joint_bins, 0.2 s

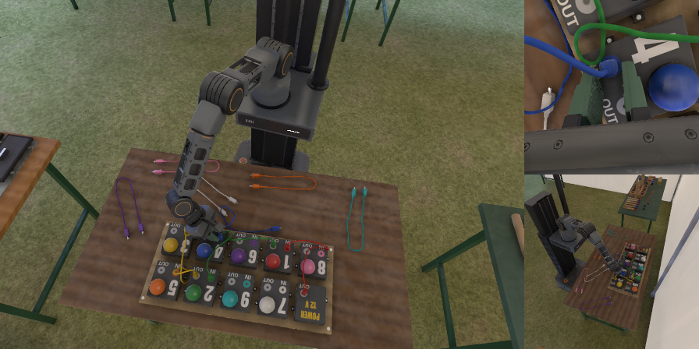R joints 14 68 69 38 55 -124, 609 -40 66, 3 51 -86, 100 -8 -1, 23. Torso joints 563. Base. Camera 952 183 1058, -52 -11 -84, -27 96 3

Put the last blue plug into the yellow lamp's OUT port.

131 118 136 128 127 128 62 128 128 128 128
